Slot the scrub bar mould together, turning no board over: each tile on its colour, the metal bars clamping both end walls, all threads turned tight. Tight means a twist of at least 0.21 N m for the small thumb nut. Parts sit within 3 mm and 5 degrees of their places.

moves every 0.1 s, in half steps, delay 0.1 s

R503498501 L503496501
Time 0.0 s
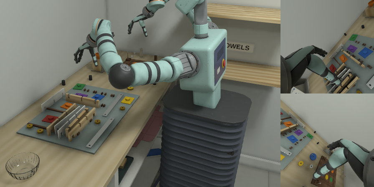C528 R500619641500600500410500544081t513490603i518589604m503590605e558573696 L443632570500600500590500456081t513510603i518411604m503410605e487613493

E492498
E471494
E441487
E408480
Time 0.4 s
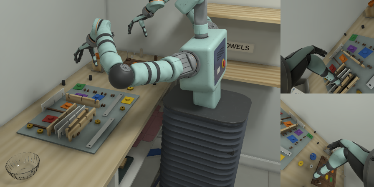C528 R500619641500600500410500544081t513490603i518589604m503590605e558573696 L442632570500600500590500456081t513510603i518411604m503410605e487613493

E380474
E361470
E351468
E353469
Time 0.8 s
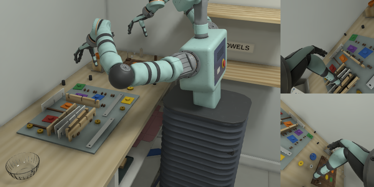C528 R500619641500600500410500544081t513490603i518589604m503590605e558573696 L442632570500600500590500456081t513510603i518411604m503410605e487613493

E364471
E386476
E416482
E451489
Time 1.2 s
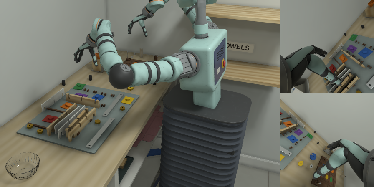C528 R500619641500600500410500544081t513490603i518589604m503590605e558573696 L442632570500600500590500456081t513510603i518411604m503410605e487613493

hold
hold
hold
hold
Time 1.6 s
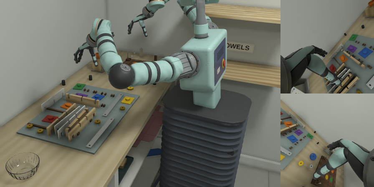C528 R500619641500600500410500544081t513490603i518589604m503590605e558573696 L442632570500600500590500456081t513510603i518411604m503410605e487613493

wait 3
E510501
E527501
E551502
E576503
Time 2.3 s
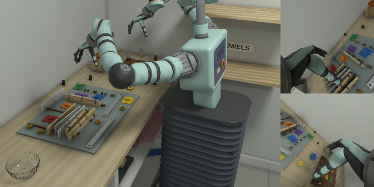C528 R500619641500600500410500544081t513490603i518589604m503590605e558573696 L442632570500600500590500456081t513510603i518411604m503410605e487613493

E599504
E621505
E640506
E655506
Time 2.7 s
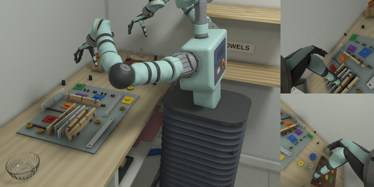C528 R500619641500600500410500544081t513490603i518589604m503590605e558573696 L442632570500600500590500456081t513510603i518411604m503410605e487613493

E667507
E674507
E677507
E676507
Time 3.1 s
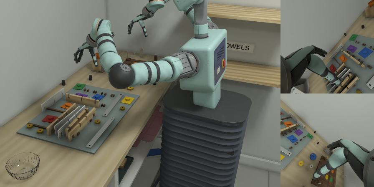C528 R500619641500600500410500544081t513490603i518589604m503590605e558573696 L442632570500600500590500456081t513510603i518411604m503410605e487613493

E671507
E661506
E647506
E629505
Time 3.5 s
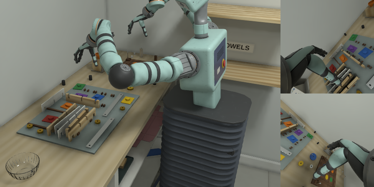C528 R500619641500600500410500544081t513490603i518589604m503590605e558573696 L442632570500600500590500456081t513510603i518411604m503410605e487613493

E609504
E586503
E560502
E535502
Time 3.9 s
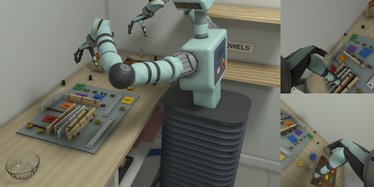C528 R500619641500600500410500544081t513490603i518589604m503590605e558573696 L442632570500600500590500456081t513510603i518411604m503410605e487613493

hold
hold
hold
hold
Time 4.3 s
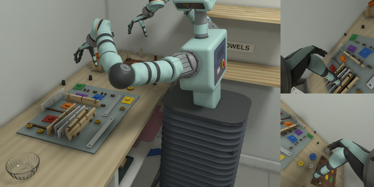C528 R500619641500600500410500544081t513490603i518589604m503590605e558573696 L442632570500600500590500456081t513510603i518411604m503410605e487613493

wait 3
B500503505
B499507515
B498512526
R502496493 B497517535
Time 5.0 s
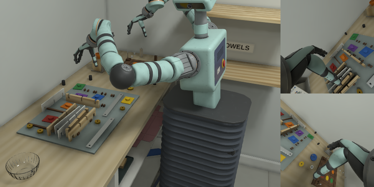C528 R498619637500600500409500541081t513490603i518589604m503590605e553573692 L443632565500600500591500459081t513510603i518411604m503410605e491613486

B496522544
B495526553
B495529560
B494531566
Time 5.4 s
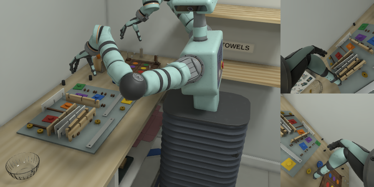C528 R490619617500600500405500530081t513490603i518589604m503590605e540573680 L444632538500600500595500470081t513510603i518411604m503410605e500612469

B493534572
B493536575
B493537577
B492537578
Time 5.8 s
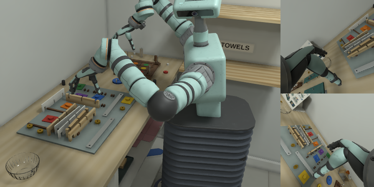C528 R482619575500600500400500506081t513490603i518589604m503590605e512573644 L457632488500600500600500495081t513510603i518411604m503410605e533612431

B492537577
B493536575
B493534571
B493532567
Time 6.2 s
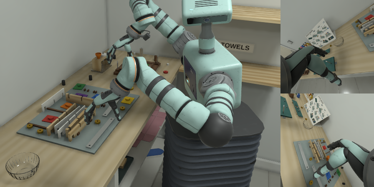C528 R485619535500600500402500482081t513490603i518589604m503590605e498573610 L481632444500600500598500518081t513510603i518411604m503410605e567612407

B494529561
B496525553
B496521545
B497517536
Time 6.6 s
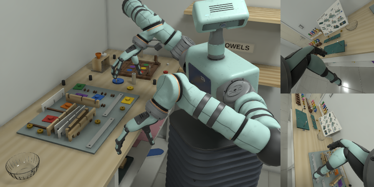C528 R493619505500600500406500465081t513490603i518589604m503590605e493573584 L506632415500600501593500536081t513510603i518411604m503410605e595613395

B498512526
B499507515
B501502506
L499496506 B508493501
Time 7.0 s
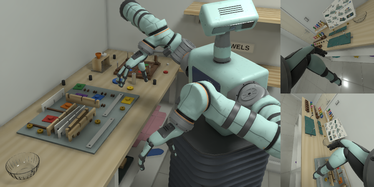C528 R498619495500600500409500458081t513490603i518589604m503590605e492573575 L517632406500600500591500542081t513510603i518411604m503410605e604613392

B518482499
B525476499
B524476500
B516484500
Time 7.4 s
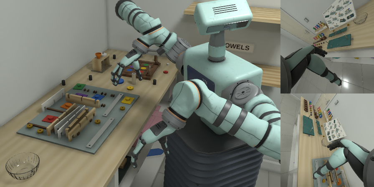C528 R487619499500600500409500458081t513490603i518589604m503590605e479573580 L505632410500600500591500542081t513510603i518411604m503410605e591613396

hold
hold
hold
hold
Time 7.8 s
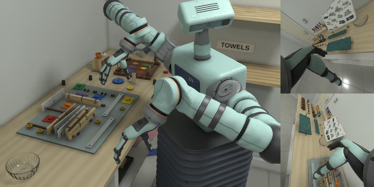C528 R484619500500600500409500458081t513490603i518589604m503590605e478572580 L503632411500600500591500542081t513510603i518411604m503410605e591612397

hold
hold
hold
hold
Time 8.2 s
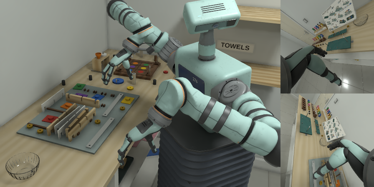C528 R482620500501600500409501458081t513490603i518589604m503590605e478573580 L501633411501600500591499542081t513510603i518411604m503410605e590613397

hold
hold
R500494502 L502492502
R497480504e510478504 L499478504e503474505
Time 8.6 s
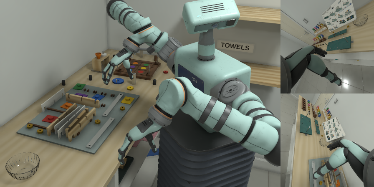C528 R484619500500600500409500458081t513490603i518589604m503590605e478573580 L503632411500600500591500542081t513510603i518411604m503410605e590612397

R501462506e519454507 L499460506e509450508
R507448507e523444508 L505446505500500502500e507442507
R507446505500500502500e519448505 L507446505e503450507
R502456502e514456504 L504456503e497458506
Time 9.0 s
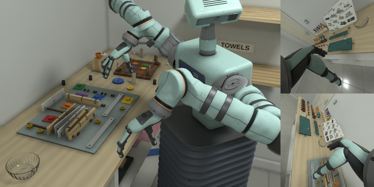C528 R484610500500600500409500458081t513490603i518589604m503590605e483561582 L503623411499600500591500542081t513510603i518411604m503410605e592600399

R498464500e512460504 L498462502e495460503
R494470501e510464504 L494468501e497464504
R496474501e506466503 L496476501e499468504
R499486504e502474500 L500486502e502474502
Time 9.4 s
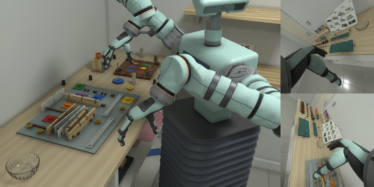C528 R484602500500600500409500458081t513490603i518589604m503590605e485553582 L502615411500600500591500542081t513510603i518411604m503410605e592592400

R501496504e500488500 L502496502500500500500
R502500502500500498500
hold
hold
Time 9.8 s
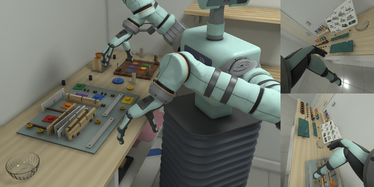C528 R484602500500600501409500458081t513490603i518589604m503590605e485551582 L502615411500600501591500542081t513510603i518411604m503410605e593591400

E499500
E492500
E477501
E455502
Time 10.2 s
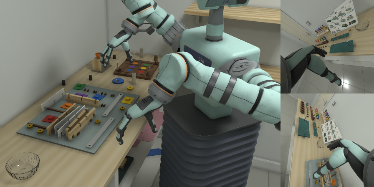C528 R483602500501600501409501458081t513490603i518589604m503590605e485551582 L502615411500600501591500542081t513510603i518411604m503410605e593590400

E431504
E407505
E385506
E365507
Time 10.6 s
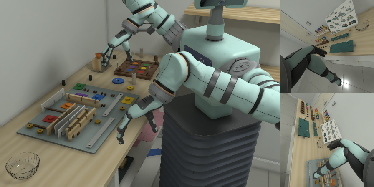C528 R483602500501600501409501458081t513490603i518589604m503590605e485551582 L502615411500600501591500542081t513510603i518411604m503410605e593591400

E349509
R502496504498500501500 E337509
E328510
R501496504 E323510
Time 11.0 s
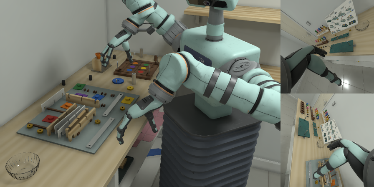C528 R483602500500600500409500458081t513490603i518589604m503590605e485551582 L502615411500600501591500542081t513510603i518411604m503410605e593590400

E322510
E325510
E333509
E345509
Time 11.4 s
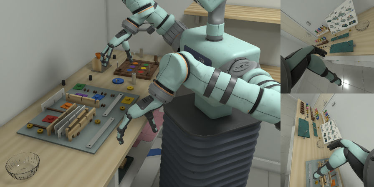C528 R483602500500600500409500458081t513490603i518589604m503590605e485551582 L502615411500600501591500542081t513510603i518411604m503410605e593590400

E360508
E378507
E399505
E423504
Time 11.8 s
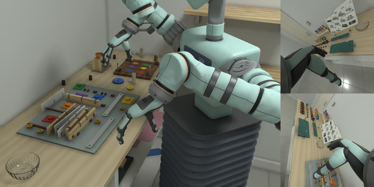C528 R483602500500600500409500458081t513490603i518589604m503590605e485551582 L502615411500600501591500542081t513510603i518411604m503410605e593590400

E449503
hold
hold
hold
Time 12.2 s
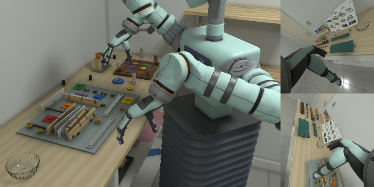C528 R483602500500600500409500458081t513490603i518589604m503590605e485551582 L502615411500600501591500542081t513510603i518411604m503410605e593590400

hold
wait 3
R503498503
R507502501500498497500
R514508496498494490500
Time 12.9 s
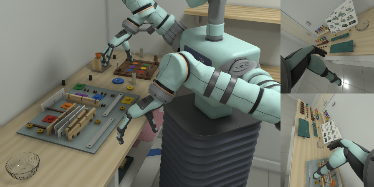C528 R484602500501600500409501458081t513490603i518589604m503590605e485551582 L502615411500600501591500542081t513510603i518411604m503410605e593590400

R526518487494490479500e486518499
R538524482490486471500e481524498
R552526477487484462500e476534498
R565524473482482452500e470546496
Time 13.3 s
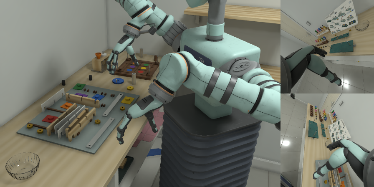C528 R493607495522597495416517449081t513490603i518589604m503590605e481556582 L502615411500600501591500542081t513510603i518411604m503410605e593590400

R576518469475482441500e466556501
R586502467469484431500e463564504
R589482466463486421500e464572507 L502496504
R580456467459492410500e464582509
